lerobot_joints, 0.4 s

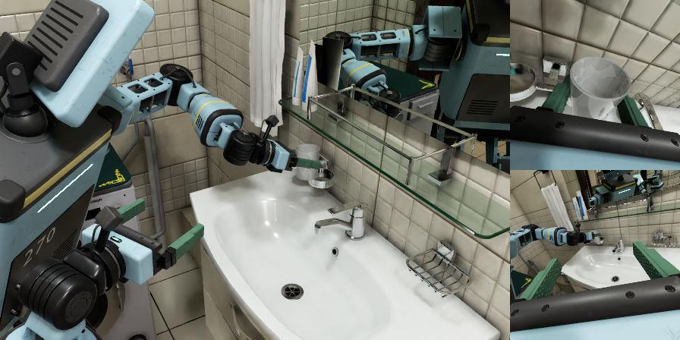R joints 58 17 -3 137 -96 77 -5, 399 -76 1183, 26 96 -7, 96 -26 -3, 110. L joints 84 85 -78 123 4 -70 -73, 520 527 982, 78 53 -34, 59 -79 14, 63. Torso joints 425. Camera 718 -657 1656, -25 82 -51, 96 28 0
{"right_j1.pos": 58.3, "right_j2.pos": 16.9, "right_j3.pos": -2.9, "right_j4.pos": 137.3, "right_j5.pos": -96.3, "right_j6.pos": 77.4, "right_j7.pos": -4.5, "right_grip.pos": 100, "left_j1.pos": 83.8, "left_j2.pos": 85.4, "left_j3.pos": -78.0, "left_j4.pos": 123.1, "left_j5.pos": 3.5, "left_j6.pos": -69.6, "left_j7.pos": -73.2, "left_grip.pos": 58, "t1.pos": 424.7}

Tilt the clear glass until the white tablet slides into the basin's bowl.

{"right_j1.pos": 58.3, "right_j2.pos": 16.9, "right_j3.pos": -2.9, "right_j4.pos": 137.2, "right_j5.pos": -96.3, "right_j6.pos": 77.4, "right_j7.pos": -4.5, "right_grip.pos": 100, "left_j1.pos": 76.6, "left_j2.pos": 84.4, "left_j3.pos": -79.7, "left_j4.pos": 132.2, "left_j5.pos": -2.1, "left_j6.pos": -69.0, "left_j7.pos": -43.9, "left_grip.pos": 51, "t1.pos": 424.7}
